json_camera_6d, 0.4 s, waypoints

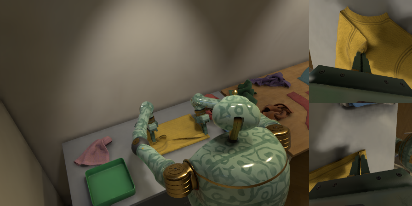R 319 184 1498, 25 95 18, 32 9 -94, 5. L -6 225 1465, 20 92 34, -35 -26 90, 3. Base. Camera 1152, -6 -76 -64
{"right": {"position": [0.319, 0.184, 1.498], "rotation": [0.914, -0.297, 0.278, 0.317, 0.093, -0.944], "gripper": 0.005}, "left": {"position": [-0.006, 0.225, 1.465], "rotation": [-0.914, 0.300, -0.274, -0.354, -0.257, 0.899], "gripper": 0.003}, "base": [0.000, 0.000, 0.000]}

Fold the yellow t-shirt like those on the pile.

{"right": {"position": [0.319, 0.186, 1.499], "rotation": [0.913, -0.296, 0.279, 0.317, 0.087, -0.944], "gripper": 0.007}, "left": {"position": [-0.005, 0.231, 1.473], "rotation": [-0.914, 0.298, -0.275, -0.354, -0.256, 0.900], "gripper": 0.003}, "base": [0.000, 0.000, 0.000]}
